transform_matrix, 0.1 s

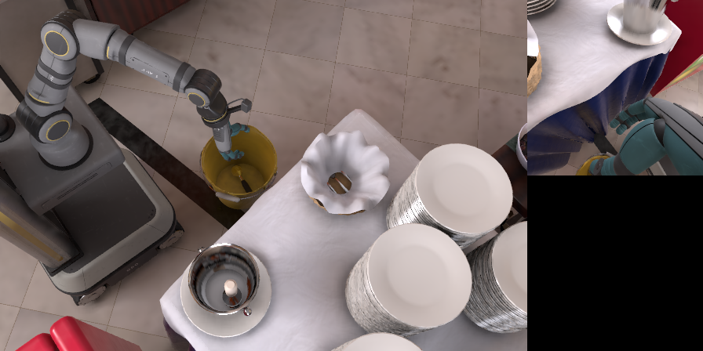R 409 -349 834, 64 -6 -77, -70 -45 -55, 47, tips 13 9 104, 18 69 105, 4 69 105. Camera 71 -804 1949, 27 29 -92, 79 -62 3
matrix: 0.314 -0.705 0.636 0.409 -0.889 -0.454 -0.064 -0.349 0.334 -0.545 -0.769 0.834; gripper: 0.047; thumb: 0.013 0.009 0.104; index: 0.018 0.069 0.105; middle: 0.004 0.069 0.105

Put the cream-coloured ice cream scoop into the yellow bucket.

matrix: 0.308 -0.704 0.640 0.385 -0.864 -0.488 -0.120 -0.375 0.397 -0.516 -0.759 0.893; gripper: 0.048; index: 0.017 0.070 0.105
